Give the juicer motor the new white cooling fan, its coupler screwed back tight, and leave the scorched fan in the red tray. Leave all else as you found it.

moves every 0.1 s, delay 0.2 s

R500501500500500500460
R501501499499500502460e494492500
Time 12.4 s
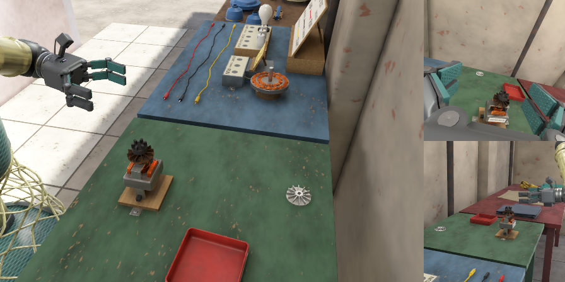C539 R440594412592513463463498407112e383537324

R502501497499499506460e484481501
R503501495498499511460e480480494
R504501492497498515480e481490485
R507503489496497520500
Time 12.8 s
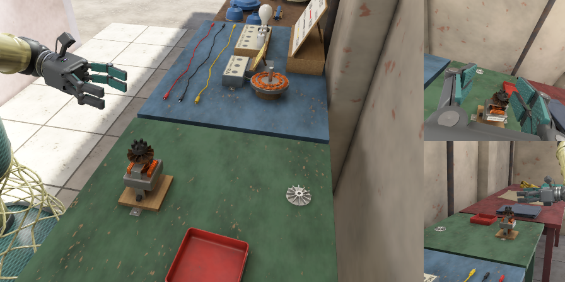C539 R441594411591520463464493407060e378531324

R508503487496495524500
R509502487496493525500
R509503486496492526500
R509503486497491526500
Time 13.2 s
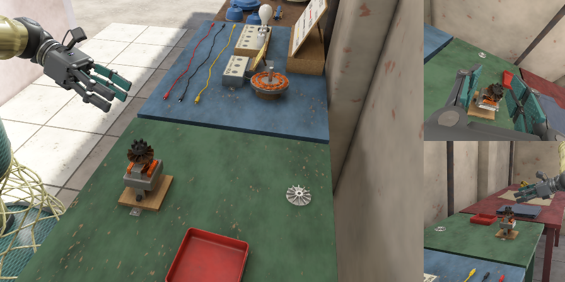C539 R444595405582547467476476406056e370531313

R509503486497490526500
R508504486498489525500e495514481
R508504487499488525500e499517483
R509505486500487525500e502517486
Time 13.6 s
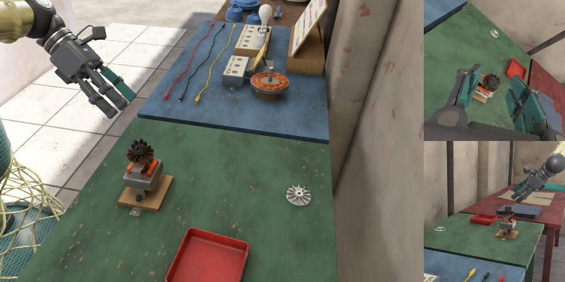C539 R448596399563574475501467406056e366536304

R509505486501487524500e505518489
R508505487502486523500e508520491
R508506487503485523500
R508506487504486521500
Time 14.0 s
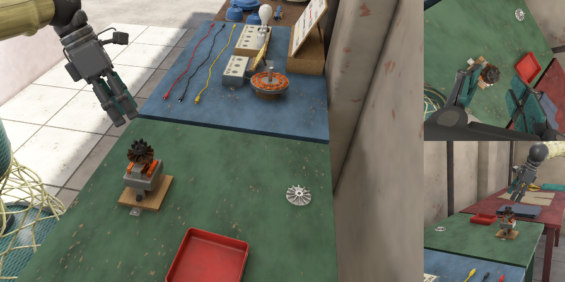C539 R452597393536592486531474409056e368544299

R507506488504487518500
R506505491504489515500
R504504493503491512500
R503504495502494509500
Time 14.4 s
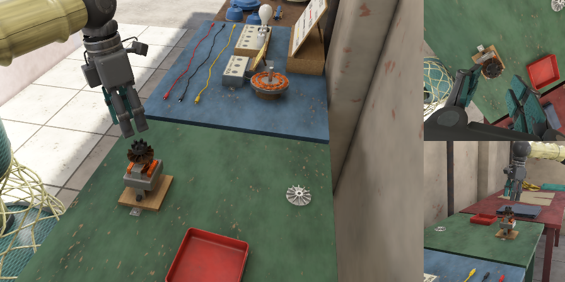C539 R455599388510599497554492416056e373552298

R502503497502496506500
R501502498501497503500
hold
R500501501500500500500
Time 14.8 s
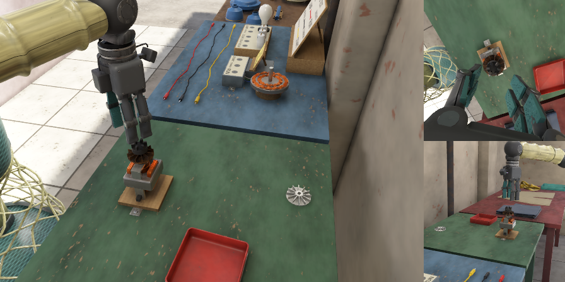C539 R456600386500600500561500421056e375555298

hold
hold
hold
hold
hold
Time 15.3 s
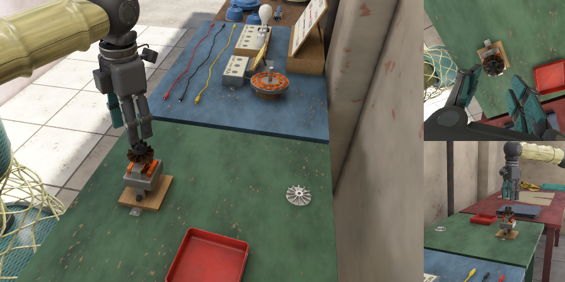C539 R456600386500600500561500421056e375556298

hold
R501507503500500500503
R502513506
R504520507
R504523506
R502524505e507511500
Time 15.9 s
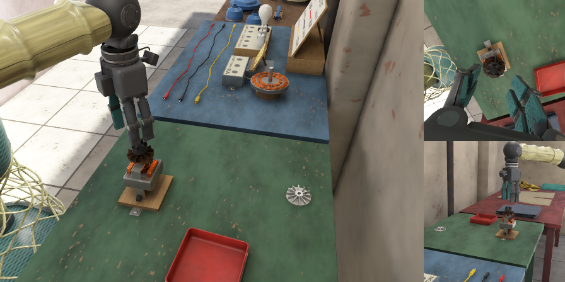C539 R457604388500600500561500421059e377557299

R501521503e505511498
R501515501
R500510500
hold
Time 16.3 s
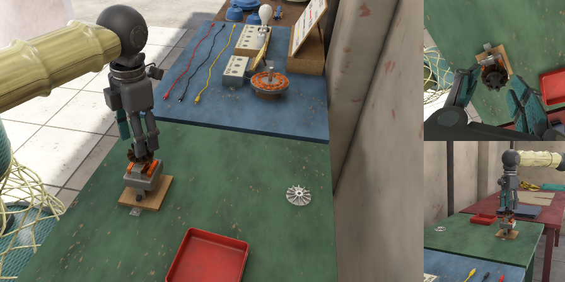C539 R458613389500600500561500421059e380561299

R500502500
R500501501500500500463
hold
hold
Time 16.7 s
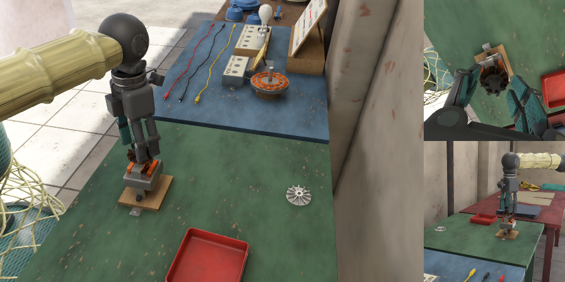C539 R458615389500600500561500421059e380562298

hold
hold
hold
R499501500500497500500
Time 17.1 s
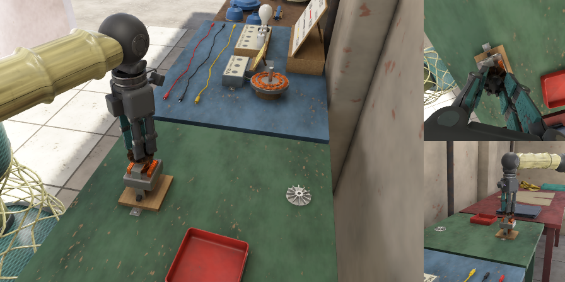C539 R458615389500600500561500421031e380562298

R499501500500479500500
R500501501501459500500
R500501501501450501500
R500501501501448501500e505517497
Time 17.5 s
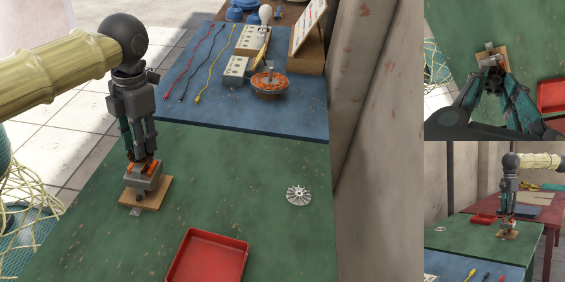C539 R458615389500600500582499443031e380564298

R501501501501447501500
R501501500501447501500
R501501500501448502500e506516499
R502501501501447502500
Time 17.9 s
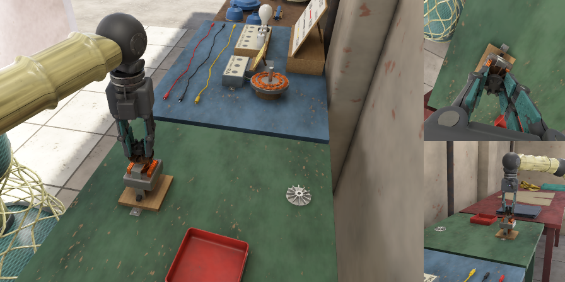C539 R458615389501600500598499519031e382570296

R502501501500447501500
R502501501500447501500
R502501501500447501500e506515501
R502501501500448500500
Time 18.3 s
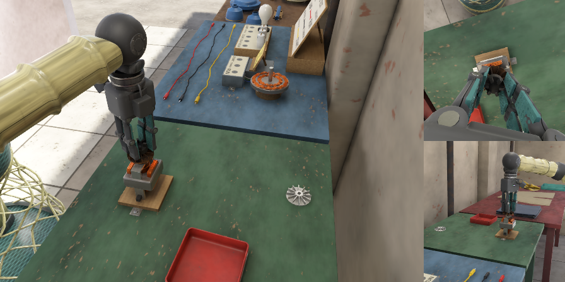C539 R457615389500600500555500583031e384576296

R502501502501448500500
R502501502501447500500
R502501502501447500500e504511501
R502501502501448500500
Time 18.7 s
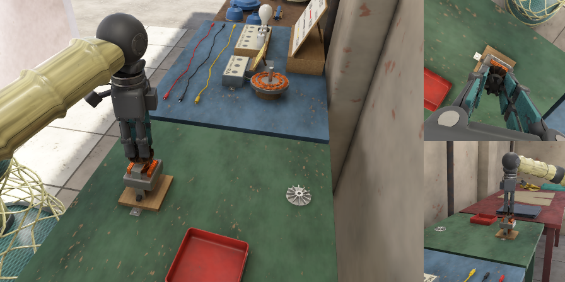C539 R457615389500600499479500598031e386582296

R502501502501455500500
R502501503501474500500
hold
hold
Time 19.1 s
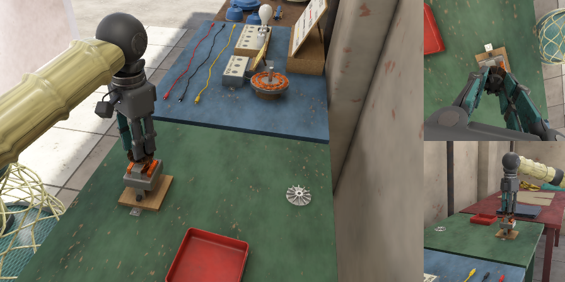C539 R458615389500600499427501568030e387585296

R502501503501522500527e500500500
R502501503501544500500
R501501501501552500500
R499500500500552499500e496489499
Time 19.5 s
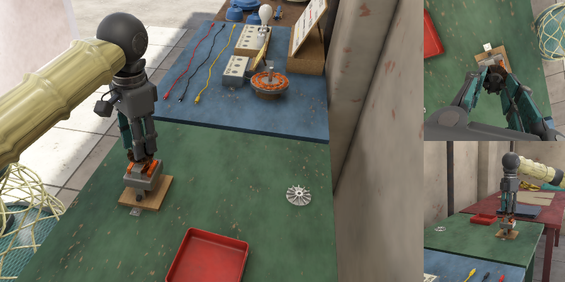C539 R458615390500600500452500588057e387584297

R500500500499552499500
R500501500500552500500
R500500500500552500500e496488500
R500500500500552500500
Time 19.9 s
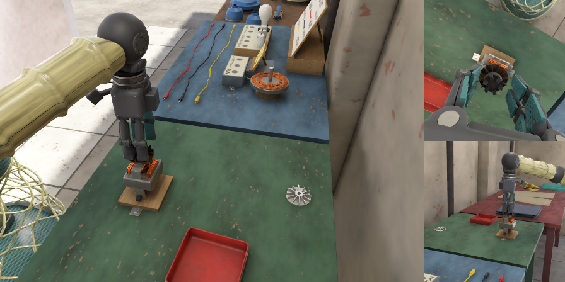C539 R458615390500600500529500596058e385579296

R500501500499552500500
R500500500499552499500e496487501
R500500500499552499500
R500501500500552500500
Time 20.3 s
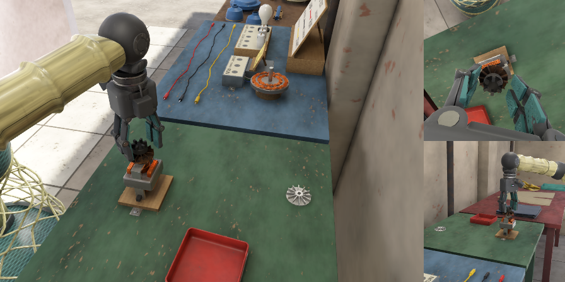C539 R458614389500600500589500546058e383573297

R500501501500552499500
R499501500499552499500e495487501
R500500500500552500500
R500501500500552500500
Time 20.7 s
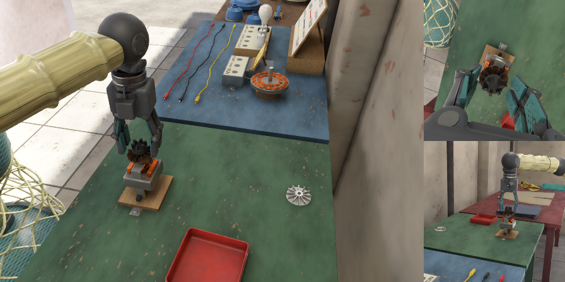C539 R458615389500600500595500469058e381567297

R500500501499552499500
R499500501499552499500e495484504
R500501500500552500500
R500501499500552500500
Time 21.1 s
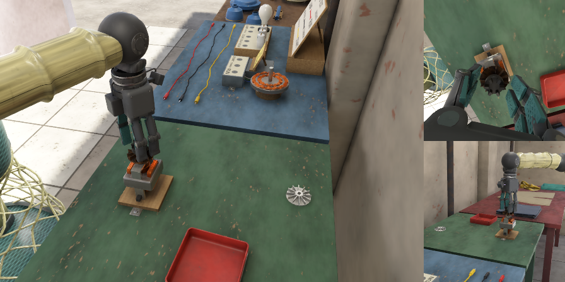C539 R458614390500600500544500410058e379560299

R500500501500552499500
R500500501499552499500e494482506
R500501500499552500500
R500501500500552500500
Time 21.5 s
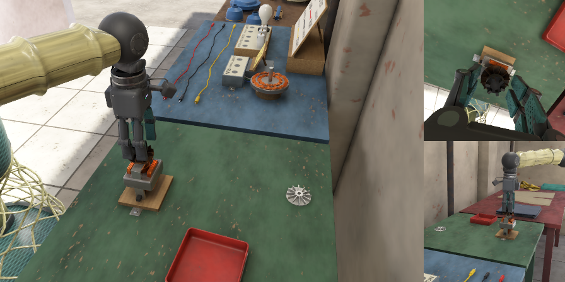C539 R458614389500600500467500406058e376552301

R499500501500549500464
R499500500500517500500
R500501500500475500500e504511495
R501502499500453500500
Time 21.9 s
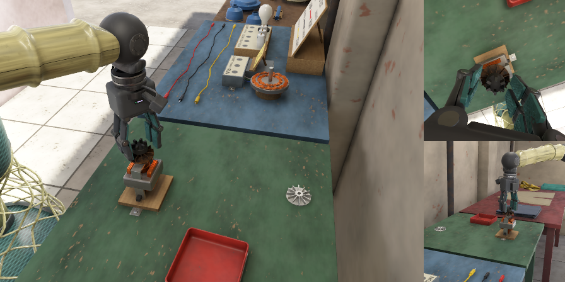C539 R458614390500600500421500439035e374545304

R502502501501447500500
R502502501501446500500
R502502501501447500500e507521493
R502502501501447500500
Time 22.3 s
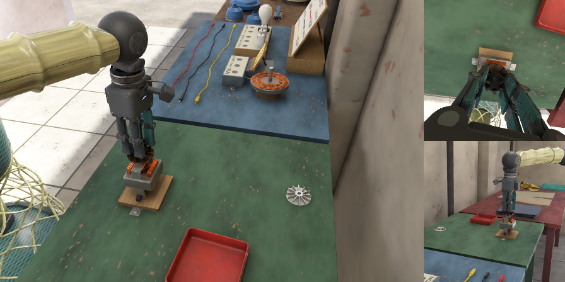C539 R457614389499600499483499401031e377553301

R502502501502446500500
R501502501502447500500
R501502502502447500500e506520495
R501502502502447501500
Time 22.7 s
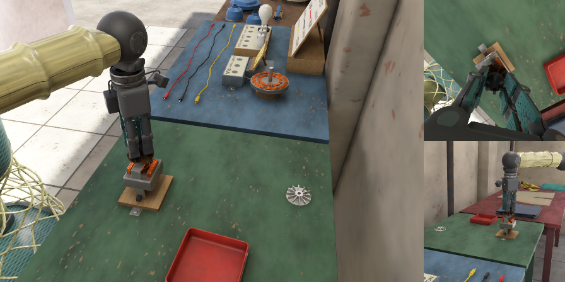C539 R458614389500600499559499419031e379561298

R501502502502446501500
R501502502502446501500
R500502502501447502500e506518498
R500502502501447502500
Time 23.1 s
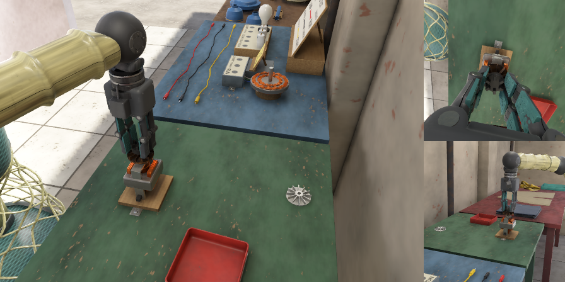C539 R458614389501600499599499486031e381568297

R500502502501447502500
R499502502501447502500
R499502502501447502500e506516500
R499501502500446502500
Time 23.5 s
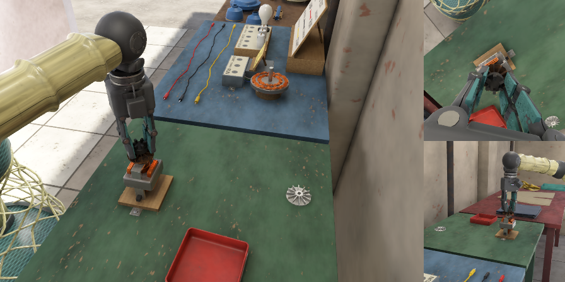C539 R458614389501600500580499560031e383574296

R499501502500446501500
R498501502500447501500e505512501
R498501501500447501500
R498501501500446501500
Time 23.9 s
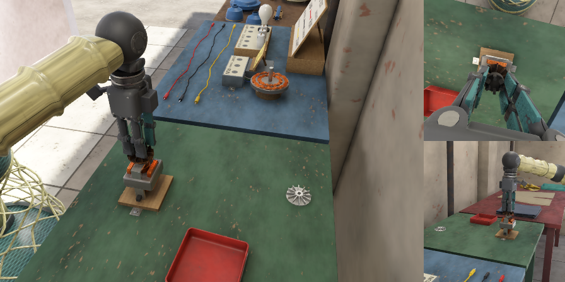C539 R458614389501600500513500599031e385580296

R498501501500447501500e505514501
R498501500500447501500
R498501500500460501500
R498501500500482501500
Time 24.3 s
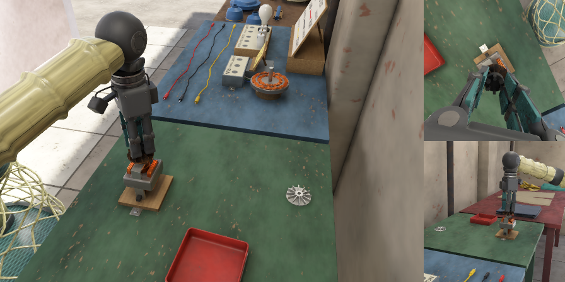C539 R458614389501600500438500578031e386585296

hold
hold
R498501500500521501526
R498501500500543501500
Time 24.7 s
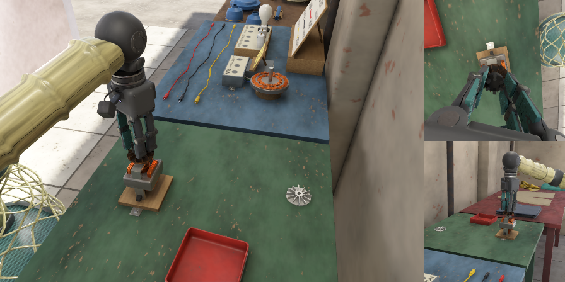C539 R458614389501600500426501568031e387586296

R499501500500551501500e498490501
R501501500500552500500
R501501500499552500500e498490501
R499500500499552500500
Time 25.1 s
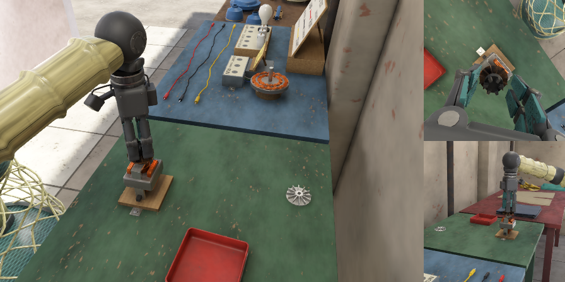C539 R458614389500600500489500599058e385581296

R500501501500552500500
R500501500500552499500
R500501500500552499500e496489500
R500500501500552500500
